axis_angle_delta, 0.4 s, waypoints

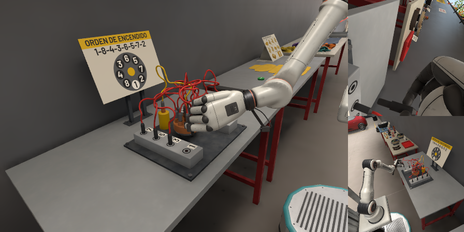R 573 620 1003, 94 3 -34, -1 100 3, 2, tips 22 47 154, 26 77 157, 9 64 89, -14 61 80, -31 60 72. Base. Camera 178 1125 1328, 61 -67 -43, -76 -65 -7

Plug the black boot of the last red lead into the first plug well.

position: 2.2 1.3 -5.2; rotation: -0.30 0.55 -0.78 1.9; gripper: 0.0; thumb: 0.6 2.9 -1.5; index: 0.6 -2.8 -2.0; middle: 0.0 -0.1 0.1; ring: 0.0 0.0 0.0; little: 0.1 -0.1 0.1
base: 0.1 0.0 0.0
